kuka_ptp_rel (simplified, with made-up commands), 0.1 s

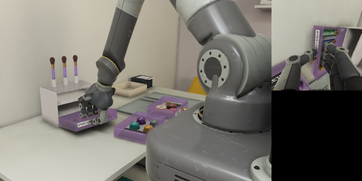R joints 24 42 6 111 -28 -1 16, 662 -188 67, 46 -9 -88, 88 -12 47, 0, tips 0 -11 175, 30 11 178, 0 11 178, -30 10 179. Torso joints 776. Base. Camera -70 484 460, 58 -77 -26, -79 -61 1

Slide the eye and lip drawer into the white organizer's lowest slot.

PTP_REL {A1 -1.41, A2 0.63, A3 -1.72, A4 0.24, A5 1.11, A6 -2.85, A7 0.42}
